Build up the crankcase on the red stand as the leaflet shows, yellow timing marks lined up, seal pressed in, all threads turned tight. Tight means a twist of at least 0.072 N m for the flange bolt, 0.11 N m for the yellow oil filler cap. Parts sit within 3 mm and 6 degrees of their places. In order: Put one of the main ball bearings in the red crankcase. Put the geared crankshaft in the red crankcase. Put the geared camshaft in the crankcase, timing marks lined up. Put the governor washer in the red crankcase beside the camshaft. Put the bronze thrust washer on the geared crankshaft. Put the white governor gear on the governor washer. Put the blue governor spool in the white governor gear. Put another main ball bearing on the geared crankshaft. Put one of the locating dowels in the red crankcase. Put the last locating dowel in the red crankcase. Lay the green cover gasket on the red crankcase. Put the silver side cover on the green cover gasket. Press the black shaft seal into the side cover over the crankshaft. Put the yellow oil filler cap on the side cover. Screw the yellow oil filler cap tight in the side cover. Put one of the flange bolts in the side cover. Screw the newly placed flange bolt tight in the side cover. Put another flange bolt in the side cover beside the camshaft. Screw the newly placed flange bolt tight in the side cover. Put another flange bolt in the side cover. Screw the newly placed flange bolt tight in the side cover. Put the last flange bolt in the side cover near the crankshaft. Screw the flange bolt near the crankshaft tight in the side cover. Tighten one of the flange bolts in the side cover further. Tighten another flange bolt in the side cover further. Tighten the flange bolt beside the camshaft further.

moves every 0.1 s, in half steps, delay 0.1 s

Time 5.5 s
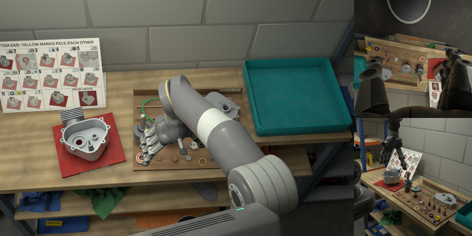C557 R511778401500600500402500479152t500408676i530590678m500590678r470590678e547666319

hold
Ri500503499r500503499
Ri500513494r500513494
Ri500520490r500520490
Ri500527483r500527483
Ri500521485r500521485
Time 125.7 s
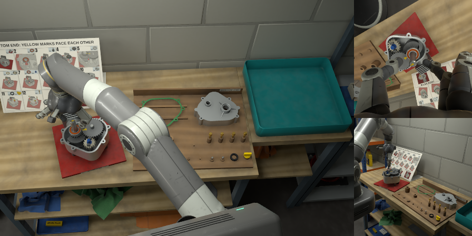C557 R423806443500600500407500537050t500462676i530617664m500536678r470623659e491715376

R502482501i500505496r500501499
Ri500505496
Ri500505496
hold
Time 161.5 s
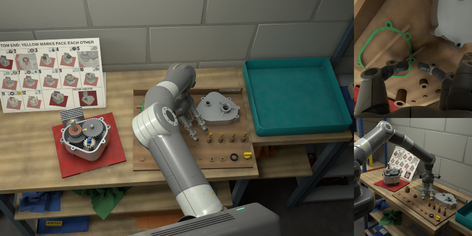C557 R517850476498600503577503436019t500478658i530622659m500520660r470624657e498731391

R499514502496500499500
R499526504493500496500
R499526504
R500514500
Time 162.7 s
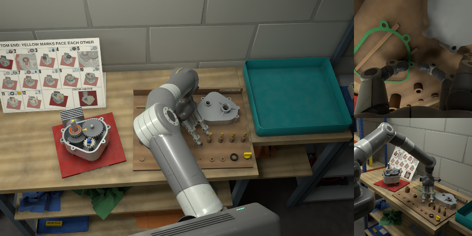C557 R522855472500600500577500436019t500478658i530622659m500520660r470624657e499733392

R511502491
R511502491
hold
hold
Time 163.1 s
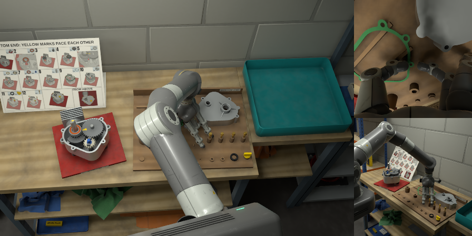C557 R524855470500600500577500436019t500478658i530622659m500520660r470624657e500732392

hold
hold
Rt500506500i500502498m500495500
hold
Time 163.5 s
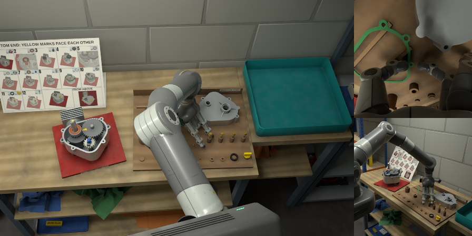C557 R524855470500600500577500436017t500479658i530622659m500519660r470624657e499732392

Rm500495500
Rt500504500i500503497m500496500
Rt500500499i500503498m500498499r500499501
Rt500500499i500499501m500497498r500493506
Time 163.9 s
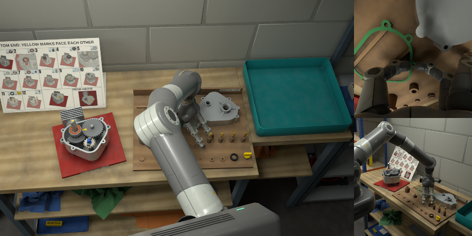C557 R524855470500600500577500436008t500484658i530622660m500515660r470624657e499732392

Ri500496503
Rt500502499i500494505m500496498r500492506
Ri500494505r500492506
Ri500494504r500492506
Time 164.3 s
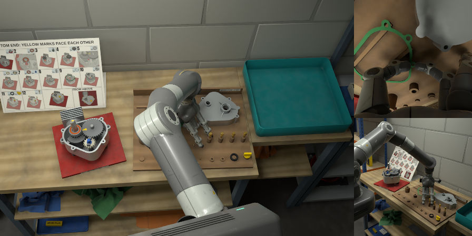C557 R524855470500600500577500436008t500483657i530617664m500514660r470615665e499732392

Ri500497502m500497499r500492505
Ri500498501r500495503
R500496500i500496503r500496502
R500492500i500495503r500496502
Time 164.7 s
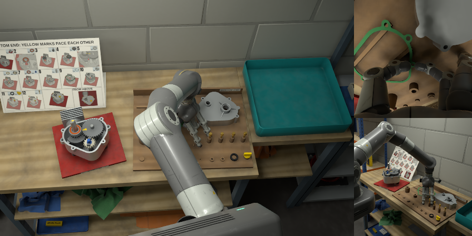C557 R524855470500600500577500436007t500483658i530612667m500514660r470609669e499732392

R500490500
R500490500
R500486500i500497502r500499501
R500486500
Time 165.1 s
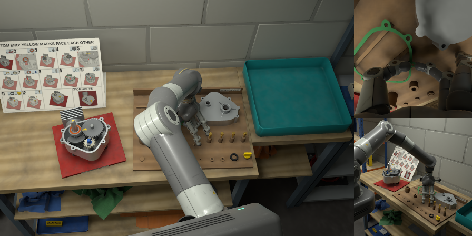C557 R524853471500600500577500436007t500483658i530607670m500514660r470606670e499730391

hold
R502498499
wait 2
R500500500
hold
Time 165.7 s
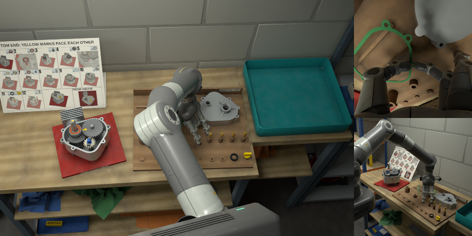C557 R524852470500600500577500436007t500483658i530605671m500514660r470605671e500729391

hold
R500478500
R500454500
R500430500
R502416501
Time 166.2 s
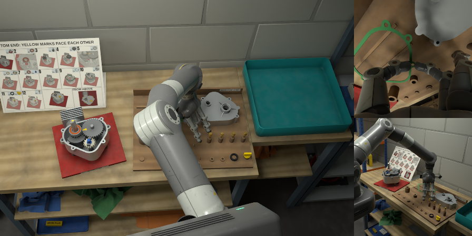C557 R524842470500600500577500436007t500483658i530605671m500514660r470605671e500724388

R500400500
R500388500
R498382499
R490384497498498499500
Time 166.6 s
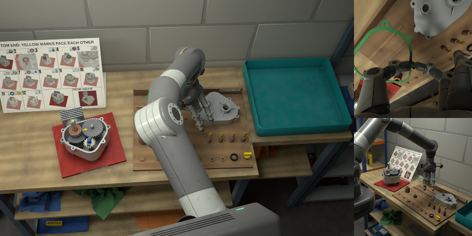C557 R524819470500600501577501436007t500483658i530605671m500514660r470605671e502711381

R466396487496494499500
R441414474497492497500
R413444462497490497500
R396474455495488495500
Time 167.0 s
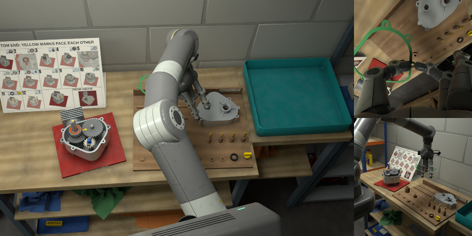C557 R512800465501600500580499440007t500483658i530605671m500514660r470605671e499702371

R390494454495488495500e451502453
R390500454495488495500
R391500452497488495500
R393500452497488495500
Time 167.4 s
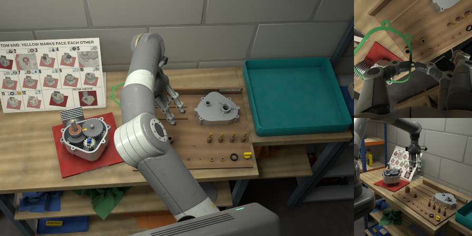C557 R488799454506600498585494448007t500483658i530605671m500514660r470605671e489703361

R391500452497488495500
R391500452497486495500
R391500452497486497500
R395504453497488497500
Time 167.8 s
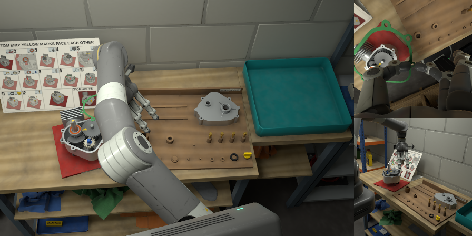C557 R464799443510599497590490457007t500483658i530605671m500514660r470605671e481705353

R409516461497490495500
R429528470499492498500
R461550483498496499500
R491566495
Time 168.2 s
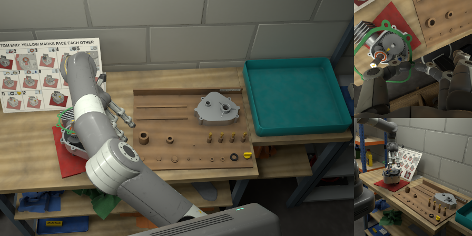C557 R448805436513599496592486462007t500483658i530605671m500514660r470605671e475712351

R502572501
R500568500
R500554500
R502538501
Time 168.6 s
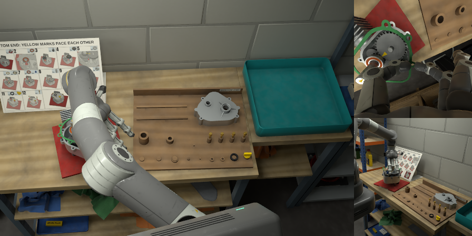C557 R448820436513599495592486462007t500483658i530605671m500514660r470605671e472718353

R502520501
hold
hold
hold
hold
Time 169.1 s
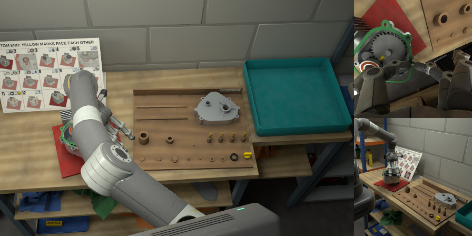C557 R448823436513599496592487462007t500483658i530605671m500514660r470605671e472719353

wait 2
R502506501502500501500
R502512501
R500514500
R499512502
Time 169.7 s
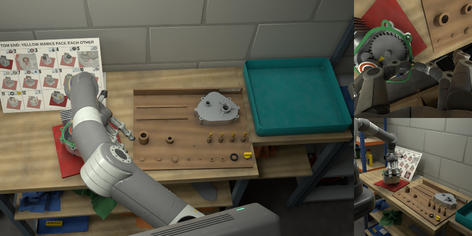C557 R448825437512599496592487462007t500483658i530605671m500514660r470605671e471720353

R502510501
R502510501
hold
hold
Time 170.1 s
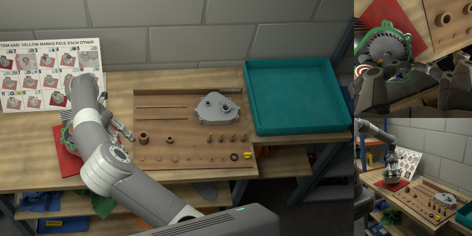C557 R448827437513599496592487462007t500483658i530605671m500514660r470605671e471721353

hold
hold
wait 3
R501500498
hold
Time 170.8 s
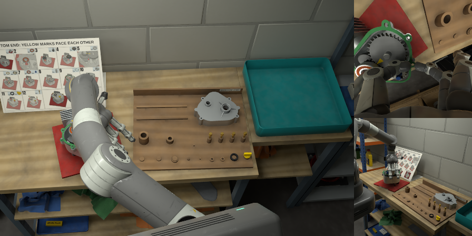C557 R448827437512599496592487462007t500483658i530605671m500514660r470605671e471721353

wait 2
Rt500501499m500498499
Rt500501500m500499500
Rt500498500m500502500
Rt500497500m500503500
Rt500495500m500505500
Rt500495500m500504500
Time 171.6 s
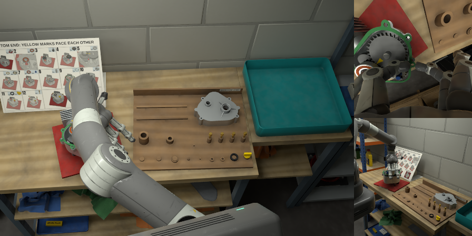C557 R448827437512599496592487462013t500481658i530605671m500516660r470605671e471721353

Rt500497500i500507495m500503500r500507495
Ri500513491m500502500r500513491
Ri500515489r500514491
Ri500511491r500510493
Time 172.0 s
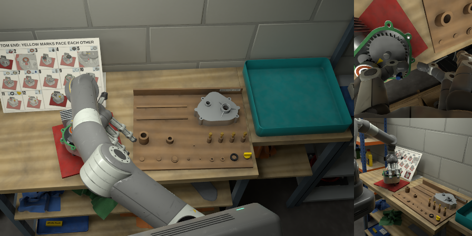C557 R448827437512599496592487462018t500478658i530617663m500520660r470617663e471721353

Ri500507494r500507494
hold
R501496498i500503498r500503497
R498492499
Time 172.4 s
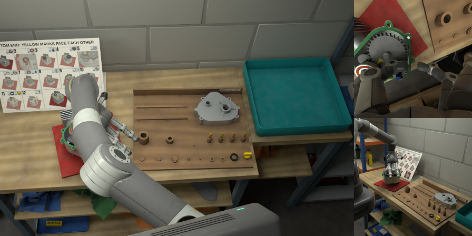C557 R448826436512599496592487462019t500478658i530624657m500520660r470623658e471720353

R498488499r500501499
R498484499
R500476500
R502466501
